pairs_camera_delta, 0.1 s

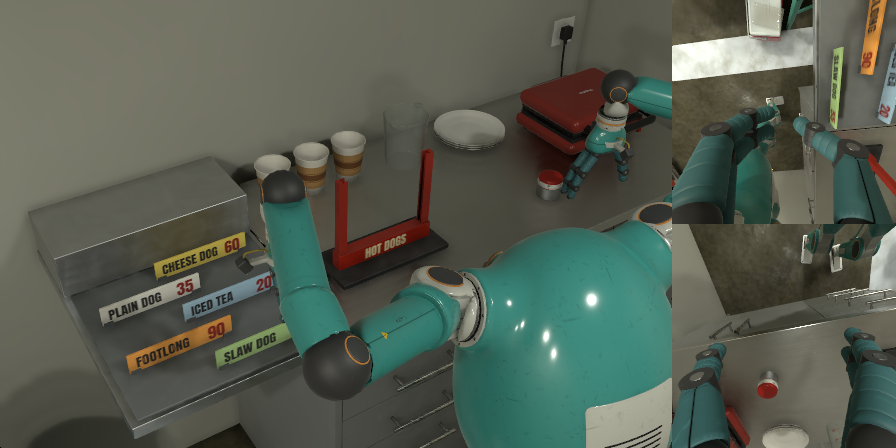R 574 -91 1816, -1 80 60, -92 23 -32, 126, tips 0 -75 146, 12 74 147, -12 74 147. L -85 141 1406, -1 81 59, -38 -55 74, 20, tips 0 19 145, 12 -18 147, -12 -18 147. Base. Camera 1199, 0 -80 -60

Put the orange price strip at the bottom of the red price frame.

R: position x=-3 y=-1 z=+2 rotation rx=-0.2 ry=+0.1 rz=-0.2 | L: position x=-3 y=+0 z=+2 rotation rx=-0.1 ry=+0.1 rz=-0.2 grip=+1 thumb thumb_x=+0 thumb_y=+0 thumb_z=+0 index index_x=+0 index_y=+0 index_z=+0 middle middle_x=+0 middle_y=+0 middle_z=+0 | base forward=+42 left=+21 turn_left=+4.8
